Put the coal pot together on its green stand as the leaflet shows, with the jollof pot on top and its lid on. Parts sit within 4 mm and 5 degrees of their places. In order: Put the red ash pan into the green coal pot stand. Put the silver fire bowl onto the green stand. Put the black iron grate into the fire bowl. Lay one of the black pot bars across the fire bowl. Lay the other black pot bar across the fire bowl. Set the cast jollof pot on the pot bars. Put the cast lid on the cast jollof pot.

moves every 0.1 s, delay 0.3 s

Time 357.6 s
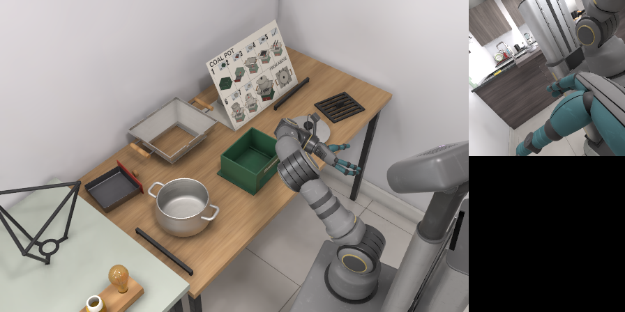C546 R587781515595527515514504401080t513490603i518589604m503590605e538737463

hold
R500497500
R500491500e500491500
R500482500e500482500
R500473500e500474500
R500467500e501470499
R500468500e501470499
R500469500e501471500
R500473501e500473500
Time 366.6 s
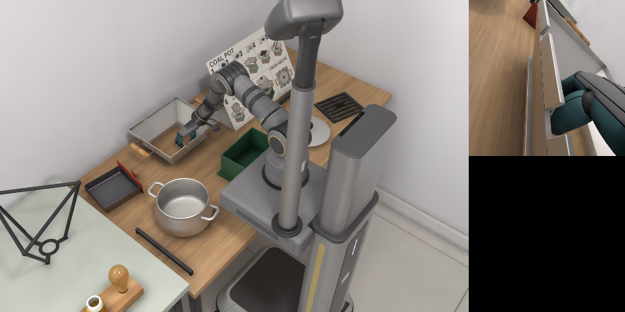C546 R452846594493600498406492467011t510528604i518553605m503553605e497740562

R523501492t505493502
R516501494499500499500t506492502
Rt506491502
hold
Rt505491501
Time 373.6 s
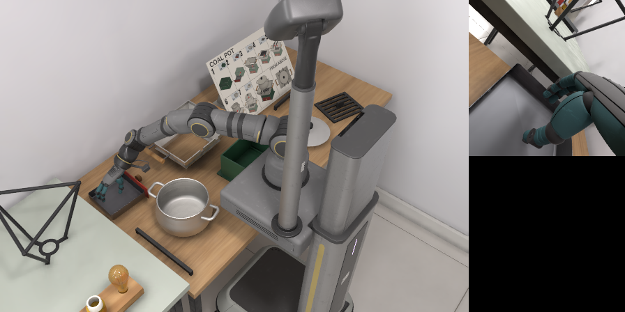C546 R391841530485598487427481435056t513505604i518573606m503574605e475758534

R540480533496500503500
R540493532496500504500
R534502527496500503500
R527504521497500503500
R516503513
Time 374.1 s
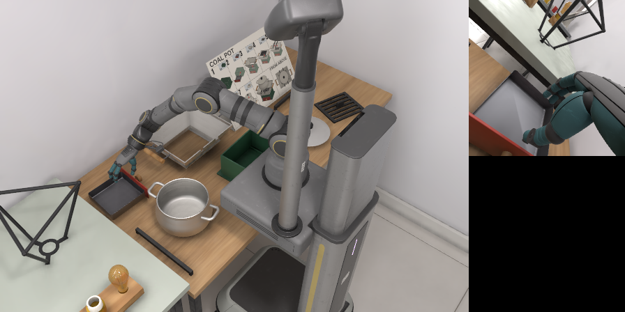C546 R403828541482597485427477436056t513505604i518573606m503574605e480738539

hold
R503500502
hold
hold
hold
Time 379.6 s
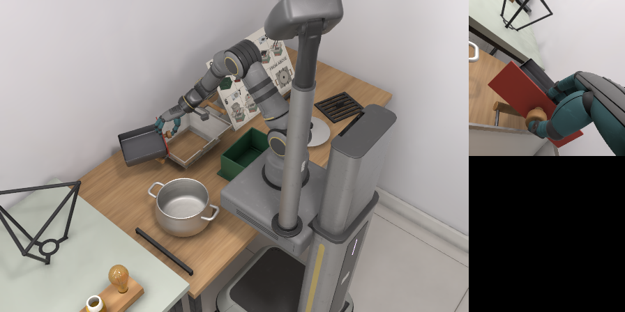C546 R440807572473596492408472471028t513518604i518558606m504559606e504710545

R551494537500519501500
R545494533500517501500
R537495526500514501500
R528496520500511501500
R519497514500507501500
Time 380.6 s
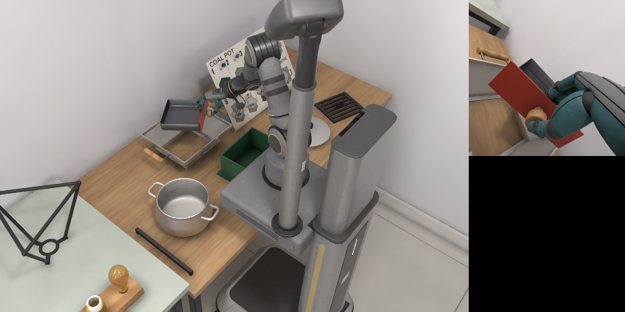C546 R473804596471596504405471512028t513518604i518558606m504558606e518704548

hold
B496501500
B489504500
B479507500
B470509500
B462511500
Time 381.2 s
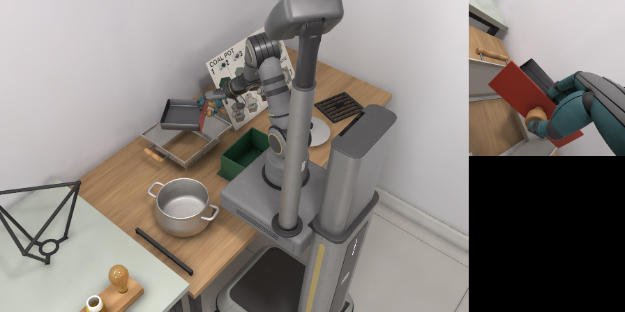C546 R473804596470595504405470512028t513518604i518558606m504558606e519704547

B456514500
B449516500
B443518500
B438519500
B434520500
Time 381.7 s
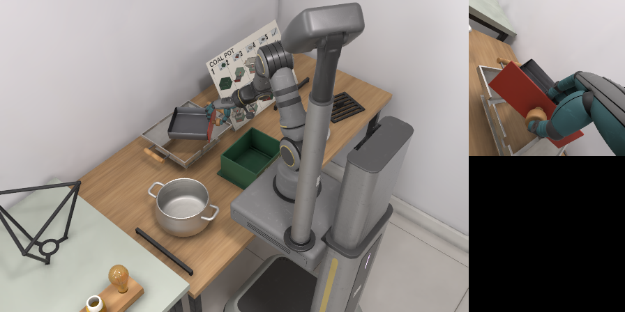C546 R482804582470595504405470512028t513518604i518558606m504558606e528704533

B431521499
B430522499
B429522500
B430522500
B432521500
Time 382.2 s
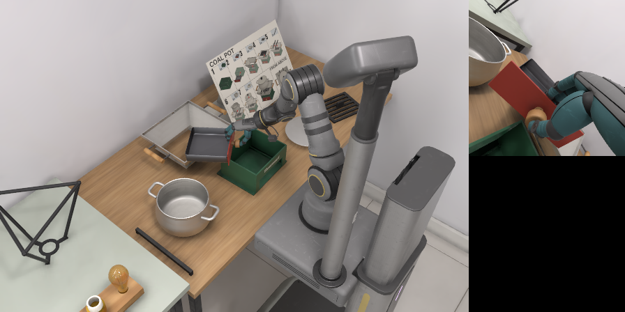C546 R500804554470595504405470512028t513518604i518558606m504559606e546704505

R500499501 B435520500
B438519500
B443518500
B450516500
B457514500
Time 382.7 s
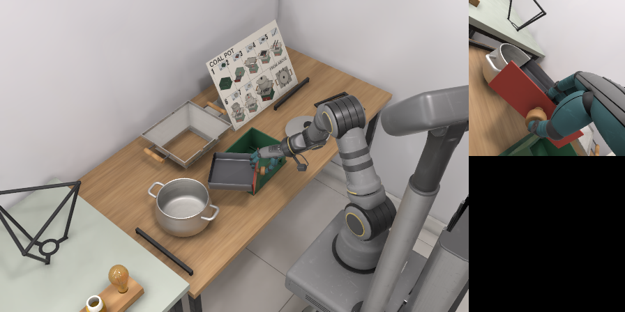C546 R520804522470595504405470512028t513518604i518558606m504559606e566704474

B464511500
R500499501 B472508500
B480506500
B489504500
hold
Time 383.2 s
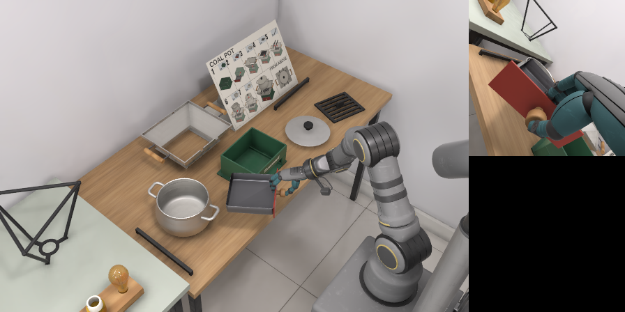C546 R534804500470595504405470512028t513518604i518558606m504558606e579704452

hold
hold
hold
hold
R508501507500502501500
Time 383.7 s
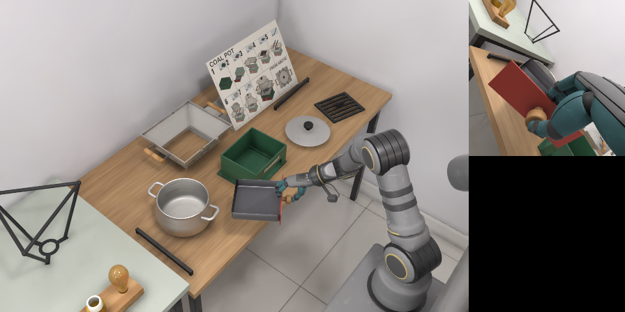C546 R537804495470595504405470512028t513518604i518558606m504559606e582704447

R517504515500504502500
R529507525501507502500
R537509532501509502500
R543513538501511502500
R546518542501512502500
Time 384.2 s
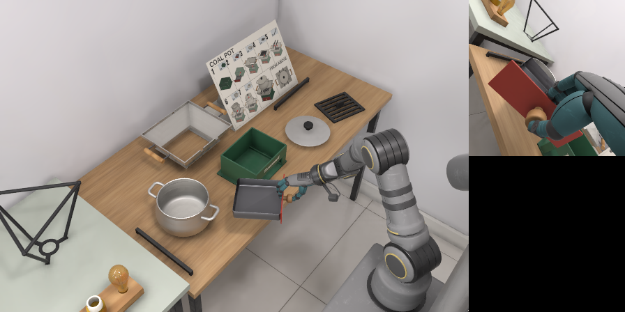C546 R539804497470595504406470514028t513518604i518558606m504559606e583705448

R546526543501513503500
R543533542501514503500
R536541538502515503500
R529547535502515503500
R522548528502514502500
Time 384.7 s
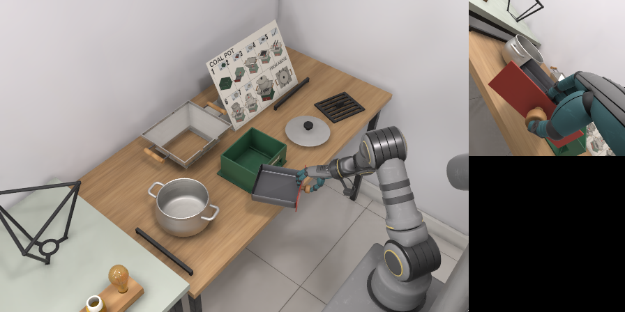C546 R556811513469595510410468528028t513518604i518558606m504559606e586713459

R515545523501512502500
R509537516501509502500
R506528511501507502500
R503516506
hold
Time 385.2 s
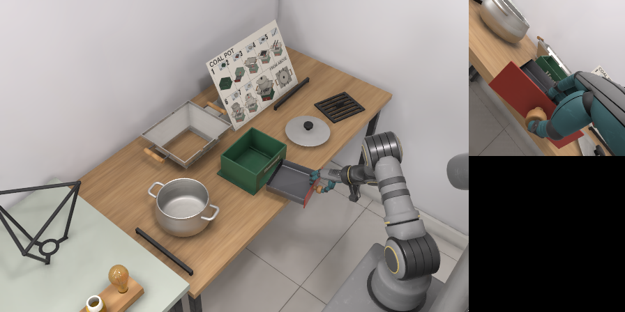C546 R569830528469594517418465545028t513518604i518558606m504558606e591730471

hold
hold
R499498499501500500500
hold
R498498501
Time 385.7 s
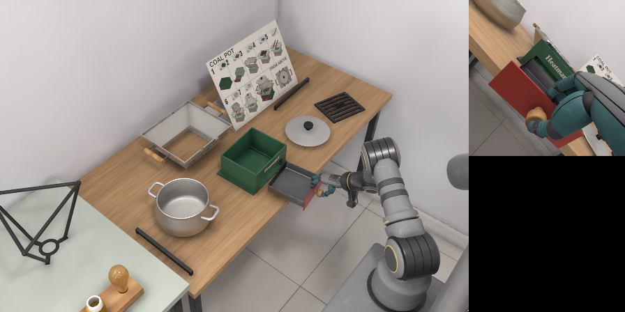C546 R570838531469593519421464550028t513518604i518558606m504558606e592737474

R494499503
R491499504
R489500505
R490499506502500500500
R492499507
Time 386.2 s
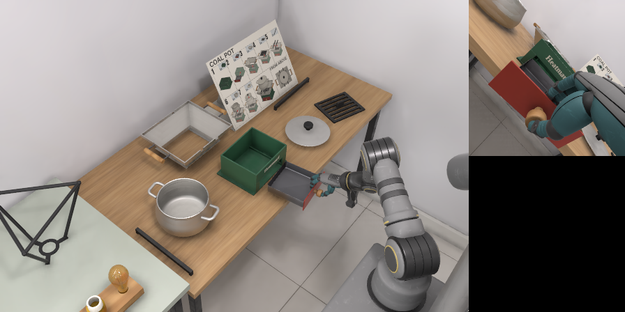C546 R570838531470593520421464550028t513518604i518558606m504558606e592737474

R495498508501500501500
R499498508
R500498508
R499498508
R494498507
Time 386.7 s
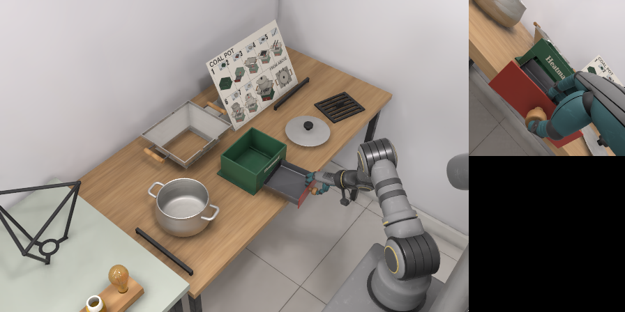C546 R566839534470593520421464549028t513518604i518558606m504558606e590738474

R489498506501501501500
R484499505501503501500
R480499503501506501500
R477499503501507500500
R474498504501508500500
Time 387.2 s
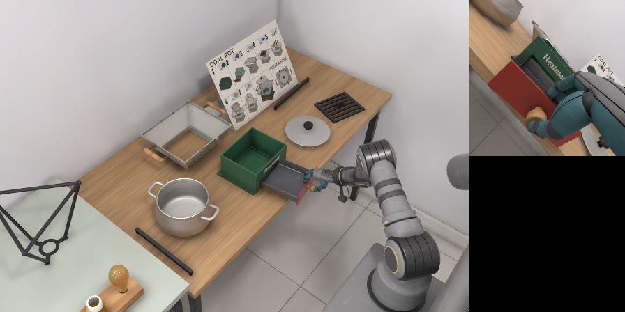C546 R564839537470593520421464549028t513518604i518558606m504559606e590740475

R472499508
R471499514501504501500
R471500518
R472501520
R475501519
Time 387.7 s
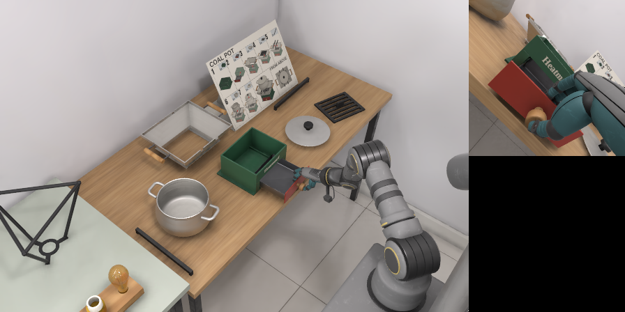C546 R554839539472593523425464556028t513518604i518558606m504558606e585739474

R479500516
R485499511
R492498506
hold
hold
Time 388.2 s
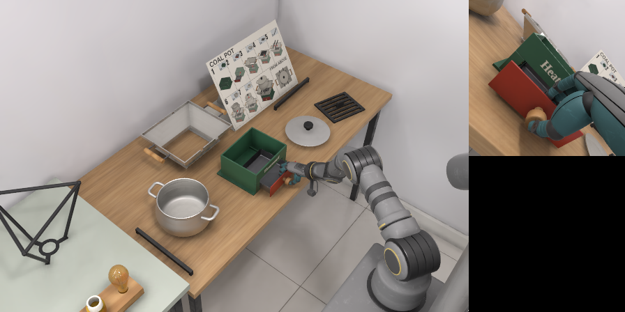C546 R543840547473593523426464557028t513518604i518558606m504558606e581745474

hold
hold
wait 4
R500499499500500500500t501514497i499491498m500495498
Rt501500500i500499500m500499500
Rt500499500i500501500m500501500
